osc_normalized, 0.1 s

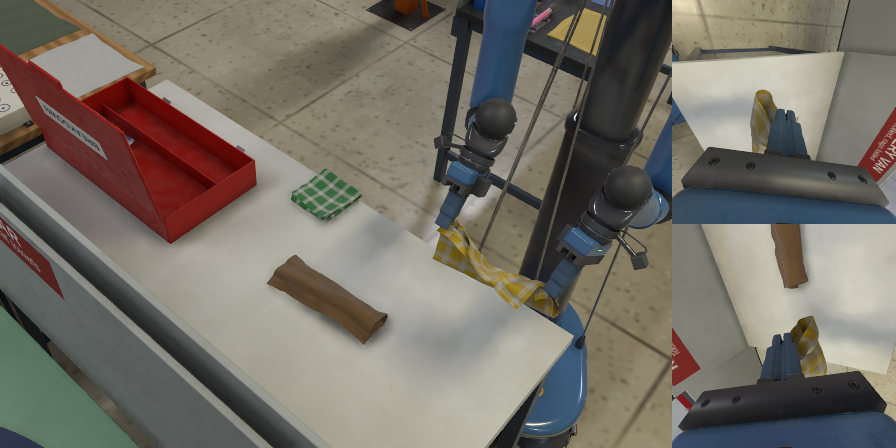R 466 -58 300, 53 0 -85, -85 -1 -53, 3. L 465 189 300, 51 -10 -85, 84 -16 52, 2. Base. Camera 1347 427 1305, -52 -46 -72, -68 73 3

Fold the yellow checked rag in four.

[0.000, 0.000, 0.000, 0.000, 0.000, 0.000, 1.00, 0.000, 0.000, 0.000, 0.000, 0.000, 0.000, 0.97, 0.000, 0.000, 0.000]
